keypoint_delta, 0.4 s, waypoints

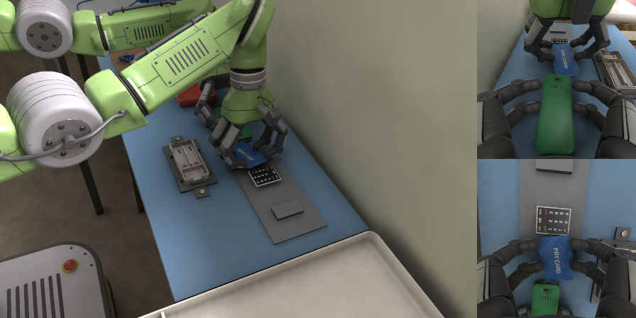R 48 499 501, 9 97 -21, -87 -3 -49, 39, tips 18 -30 131, 18 25 131, -18 28 131, -18 -26 131. L 20 495 598, 34 53 -78, -92 0 -40, 39, tips 18 27 131, 18 -27 131, -18 -29 130, -18 29 131. Base. Camera 513, 4 71 71, 100 -5 0

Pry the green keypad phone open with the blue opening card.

R501500499487499492511500506t500504498i500494497m500492498r500506498 L500502499484497490523497510t500511509i500485513m500512511r500488510 B500500500
